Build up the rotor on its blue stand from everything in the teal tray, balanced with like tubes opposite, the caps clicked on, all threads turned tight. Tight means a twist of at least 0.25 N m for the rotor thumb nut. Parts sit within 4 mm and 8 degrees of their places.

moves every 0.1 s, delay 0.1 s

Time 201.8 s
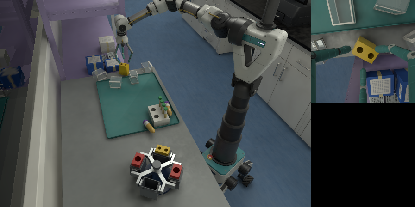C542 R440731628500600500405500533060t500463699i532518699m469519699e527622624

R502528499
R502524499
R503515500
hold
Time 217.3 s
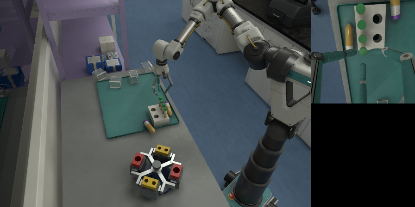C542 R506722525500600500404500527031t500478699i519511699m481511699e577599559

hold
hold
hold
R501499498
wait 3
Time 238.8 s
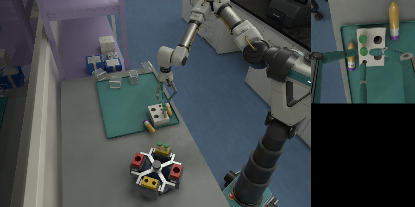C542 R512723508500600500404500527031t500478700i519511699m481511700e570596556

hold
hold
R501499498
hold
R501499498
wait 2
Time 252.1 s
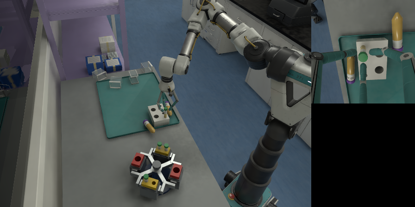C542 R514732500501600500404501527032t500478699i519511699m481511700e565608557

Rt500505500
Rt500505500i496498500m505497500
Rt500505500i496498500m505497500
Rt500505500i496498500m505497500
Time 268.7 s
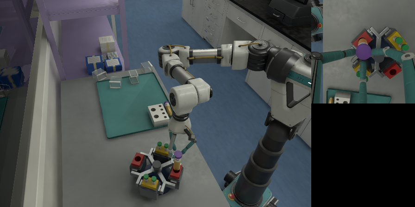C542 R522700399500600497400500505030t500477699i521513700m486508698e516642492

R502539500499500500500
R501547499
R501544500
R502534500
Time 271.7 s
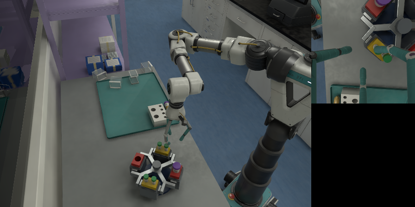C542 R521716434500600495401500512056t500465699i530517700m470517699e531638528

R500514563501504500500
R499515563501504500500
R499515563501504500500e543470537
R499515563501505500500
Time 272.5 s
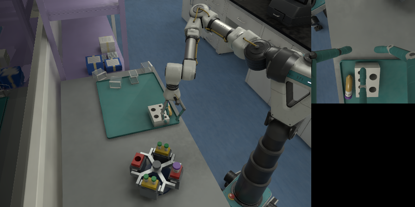C542 R519727478500600497403500523056t500465699i530517700m470517699e559617555

R499515563501505500500e529480511
R499515563501505500500e526483509
R499515563501504500500e524486508
R499516563501504500500
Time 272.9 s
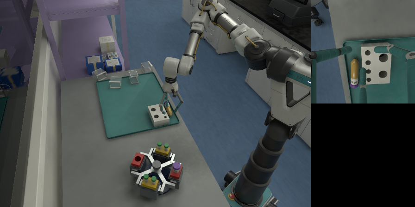C542 R518733500500600498404501528056t500465699i530517700m470517699e570609559

R499516563501504500500
R499515562502505500500
R500515562502505500500
R500513556e505500502
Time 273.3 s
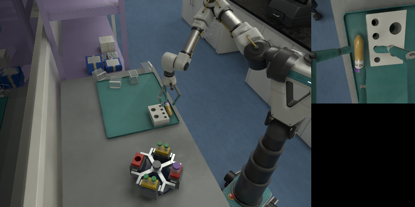C542 R517739523500600499405501533056t500465699i530517700m470517699e576604561

R499511546501503501500
R499507530
R500503515
hold
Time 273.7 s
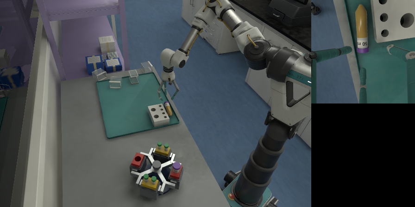C542 R517743540500600499407500536056t500465699i530517700m470517699e578603561

hold
hold
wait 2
R501499498
R501499497
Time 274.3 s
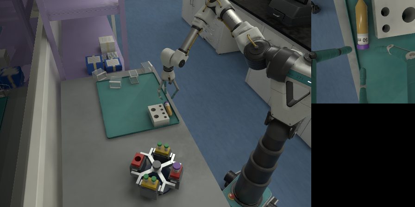C542 R517743541500600500407500536056t500465699i530517700m470517699e578603561

hold
hold
hold
R499504499501499495500
R497509499502498490500
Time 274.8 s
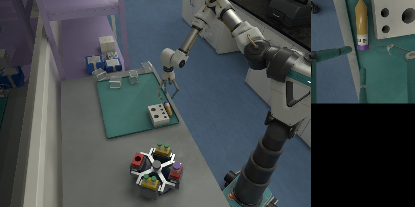C542 R517743541500600500407500536056t500465699i530517700m470517699e578603561

R495516499503497485500
R494521499503497484500
R497525499502497488500
R499526498
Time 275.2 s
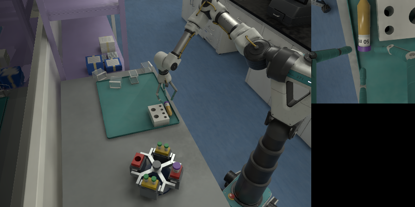C542 R516748541514599503407512534056t500465699i530517700m470517699e568609559

R501519499
hold
hold
Rt500502500i497498500m502499500
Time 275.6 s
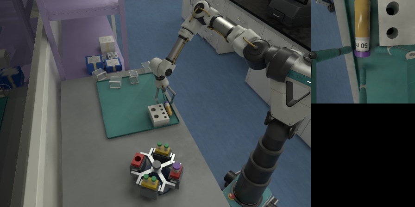C542 R516756541520598504407517532056t500465699i530517700m470517699e562615556

Rt500508500i493495500m507496500
Rt500511500i490494500m510494500
Rt500501500i498499500m502499500
Rt500502500i497498499m503499499
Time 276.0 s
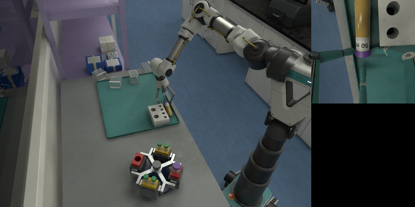C542 R516756541519598504407517533039t500474699i522513700m478513699e562615556

Rt500502500i496497499m503499500
R502497499500500501500m504498499
R503489498499500504500
R504479497498500509500
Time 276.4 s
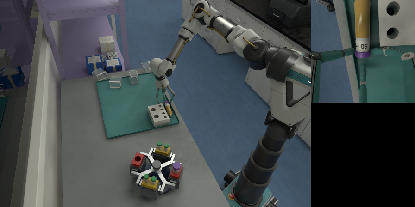C542 R516756541519598504407516532036t500473700i521513699m480512699e562614556

R506469495497500514500e536475513
R508463492497500516500e542473513
R508459487498500512500
R506456484
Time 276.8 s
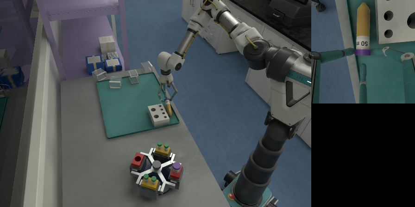C542 R517746539503600501405503532036t500473700i521513699m481511698e573606560

R504455480
R504456480
R504462482
R504470486e512495502
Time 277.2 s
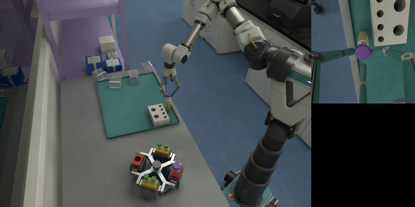C542 R518730533500600501405500532036t500473700i520513699m481511698e582598561

R503482491e507499502
R501491495i499497499
hold
hold
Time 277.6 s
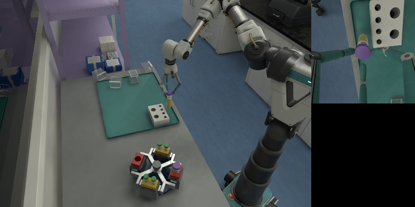C542 R519725530500600500405500532036t500473700i521512699m481511698e586596562

hold
R500484496t500504499i496496499m502499500
R498470491t500506498i494495498m504498499
R492463475m504497499
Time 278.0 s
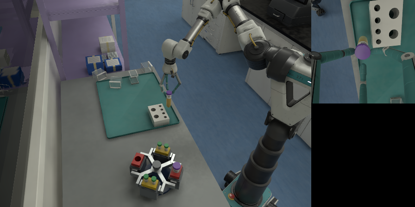C542 R518722530500600500405500532035t500474700i521512699m482511698e586596562

R487468458t500506498i494494498m503498499
R482477443t500505499i494493498
R479484437499501500500e462521495
R479488436e457526493
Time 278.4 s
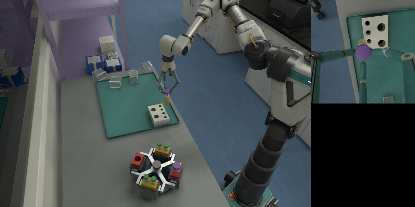C542 R514712515500600501405500532031t500475699i520513699m485509697e584595560

R479489436499501500500e455529491
R479489436500501500500e452530487
R479489435e450534483
R479489436500501500500e450536479
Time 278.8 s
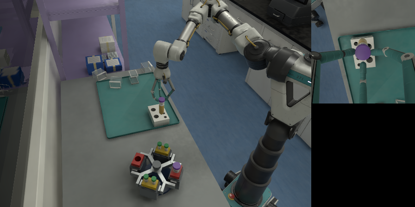C542 R506708493500600500406500533031t500475699i520513699m485509697e568605557

R480489436e450540475
R480489436e451543471
R480489436
R480488436500501501500i495492498
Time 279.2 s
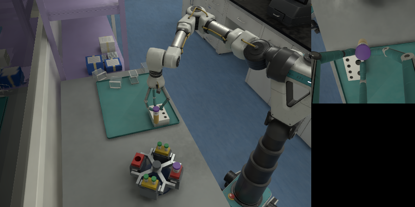C542 R499705471501600500406501534031t500475699i520513699m485509697e550618549

R480488436
R480488436
R480488437500501500500
R481489437
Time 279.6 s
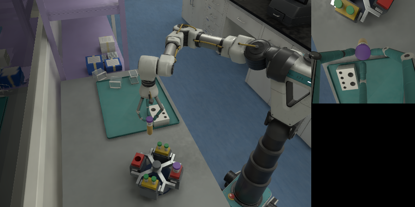C542 R491702449501600500406500535031t500475699i520512699m485509697e534635533

R480490437500501501500e470525440
R481492437
R481493439500501501500
R485495448
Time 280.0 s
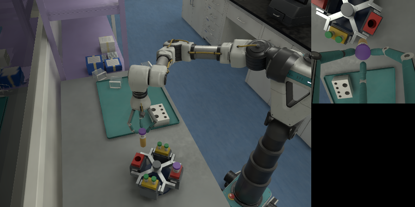C542 R484699427501600500407501536031t500475699i520512699m485509697e523645511

R489497460
R494498478
R498498491
hold
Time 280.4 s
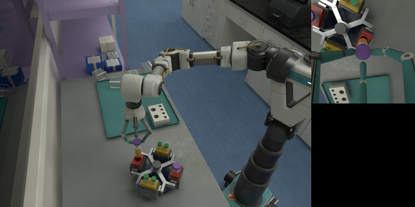C542 R479698414501600501407501536031t500475699i520512699m485509697e518648494

R502498500499500501500
hold
hold
R502507501
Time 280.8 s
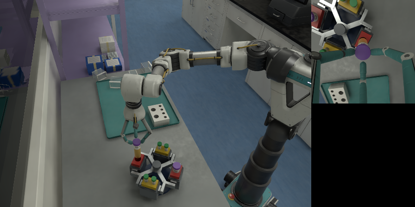C542 R479698414500600500407500536031t500475699i520512699m485509697e518648494

R502516502499500501500
R502526502
R501532502
R501539500
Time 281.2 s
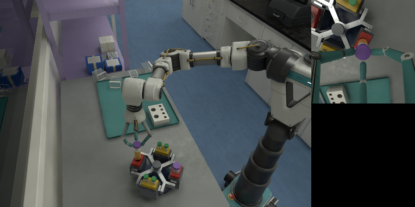C542 R479704414499600499407500536031t500475699i520512699m485509697e519650496

R502543499
R502538499
R502528500
R501515500
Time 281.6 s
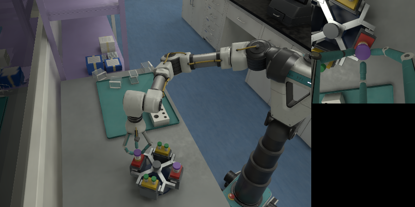C542 R479719414500600499407500537031t500475699i520512699m485509697e520655497

hold
hold
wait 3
R502499501
hold
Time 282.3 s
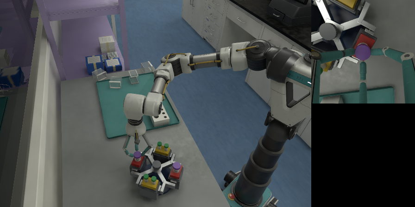C542 R479721414499600499407500536031t500475699i520512699m485509697e521657497

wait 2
R502499500t500504499i497494499
Rt500501500i499498500
Rt500499500i501500500m499500500
Rt500499500i501501500m499501500
Rt500498500i502501500m498501500
Rt500498500i502501500m497502500
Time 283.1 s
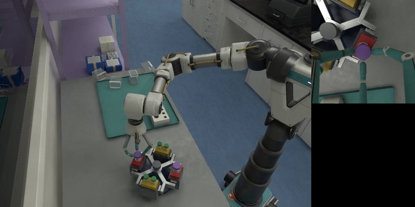C542 R479722415499600499407500536034t500473699i522513699m484509697e521657497

Rt500497500i503501500m497502500
Ri503501500m494504501
Rt500499500m494504501
Rm494503502
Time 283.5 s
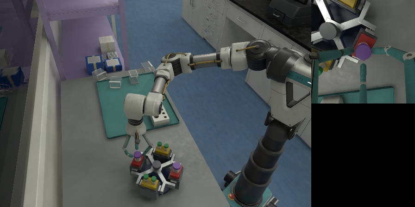C542 R479722415499600499407500536042t500470699i525515700m479512698e521657497

R501497500
R502490500i501500500m498501501
R502482500
R502478500
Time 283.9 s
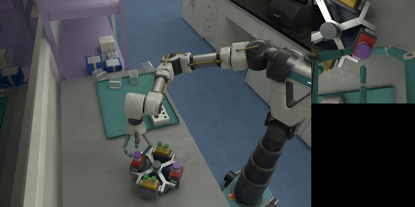C542 R479720415499600499407500536046t500470699i526515700m475515699e521656497

R502479500
R501486500
hold
hold
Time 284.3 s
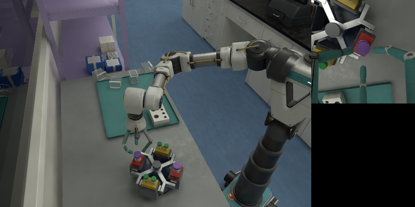C542 R479714415499600499407500536046t500470699i526515700m475515699e520654497

hold
R502499500
B497495500
B493486500
B488475500
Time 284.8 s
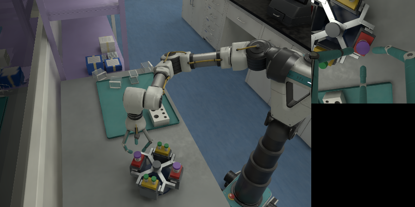C542 R479714415499600499407500537046t500470699i526515700m475515699e520654498

B484464500
B480455500
B476448500
B473444500
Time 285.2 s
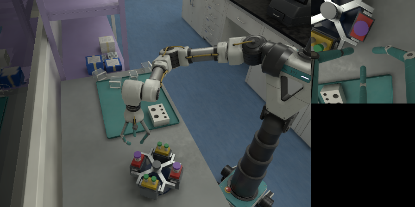C542 R475714429499600499407499536046t500470699i526515700m475515699e516654513

R501499502500500500500 B472441500
R502498500 B471439500
B471439500
B472441500
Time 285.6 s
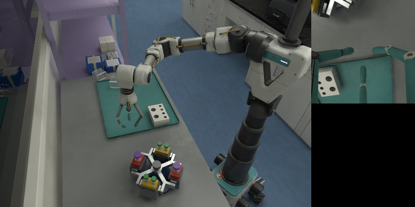C542 R467714457499600499407500537046t500470699i526515700m475515699e508654539

B474445500
B476450500
R503498497 B480457500
B484466500
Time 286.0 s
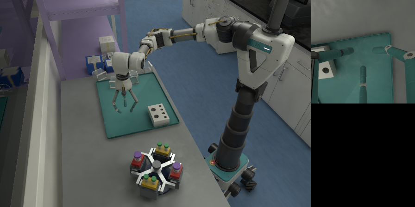C542 R459714482500600499407500536046t500470699i526515700m475515699e500654563

B489476500
B494487500
hold
hold
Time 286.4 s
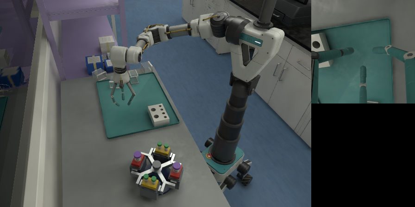C542 R455714493499600499407500536046t500470699i526515700m475515699e497654574

hold
hold
hold
hold
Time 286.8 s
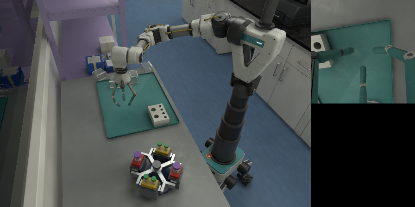C542 R457714491499600499407499536046t500470699i526515700m475515699e497654574

hold
hold
hold
hold
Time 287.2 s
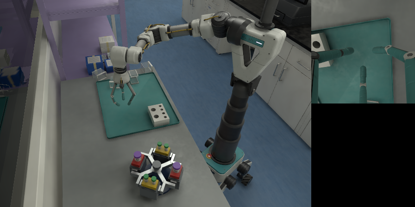C542 R456714493499600499407500537046t500470699i526515700m475515699e497654575

R502501516500504500500t500495500i504503500m495503500
R503505533500508500500t500489500i509506500m490506500
R503508553500512500500t500486500i512507500m488507500
R504509563500514500500
R504510567500515500500
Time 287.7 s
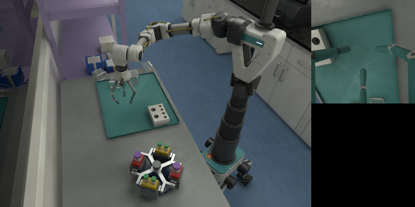C542 R456716502499600499410500544066t500460699i534520700m466520700e499653584

R504511568500516500500
R504511568500516500500
R504511569500516499500
R504511569500516499500
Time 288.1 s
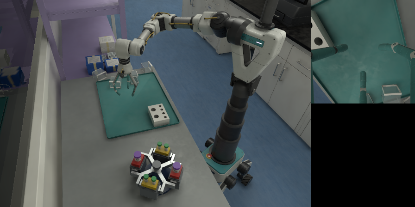C542 R457720525499600499420500560076t500455699i538522700m462522699e507645604

R504511568500516500500
R504511568500516500500
R504510569501516500500
R504510569500516500500
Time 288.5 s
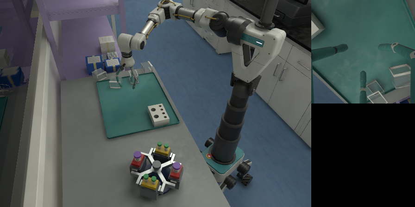C542 R457725549499600499433500574076t500455699i538522700m462522699e517631618

R504511569500516500500
R504511569500516500500e520472514
R504511569500516500500e519477512
R504511568500516500500
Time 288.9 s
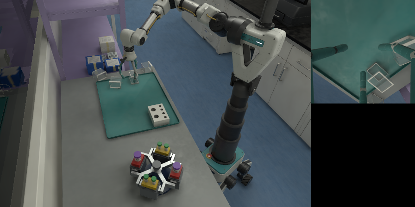C542 R458729574500600500448500586076t500455699i538522700m462522699e525617625

R504510566501515500500
R503508556501513500500
R503506543501510500500
R502503525
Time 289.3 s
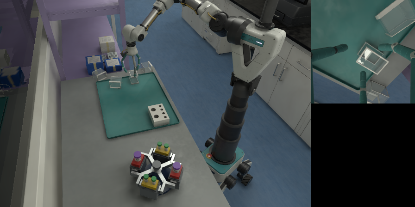C542 R459733596500600500465500594076t500455699i538522700m462522699e531610628

R502500511
hold
R502499500
hold
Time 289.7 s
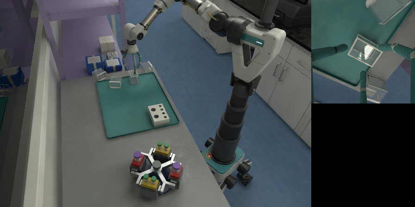C542 R459734603500600500469500595076t500455699i538522700m462522699e532609629

R502501499
R501511499
R501523499
R501529499
R501527499
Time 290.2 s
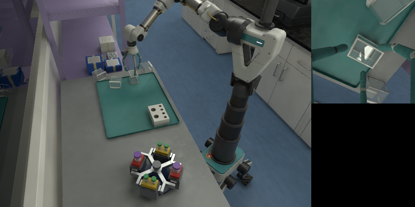C542 R459738603500600500469500595076t500455699i538522700m462522699e530611628

R502517500500501500500
hold
hold
Rt500503500i498499500m502499500
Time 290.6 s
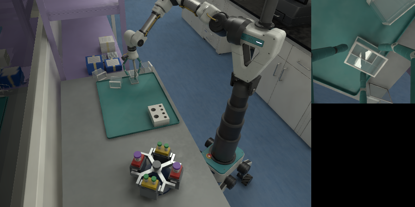C542 R459746603500600500470500595076t500455699i538522700m462522699e528615627

Rt500505500i496498500m504497500
hold
Rt500505500i496498500m504497500
Rt500505500i496497500m504498500
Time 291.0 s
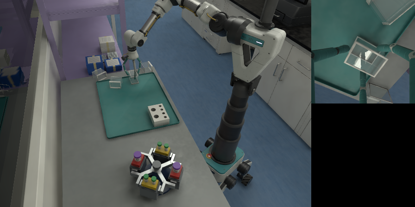C542 R459746603500600500470500595067t500460699i535520700m465520699e528614627

Ri496497500m505498500
Rt500499500i496497500m505498500
Rt500505499i493496498m507496498
Rt500517497i479489495m520488495
Rt500528493i467483489m532482489
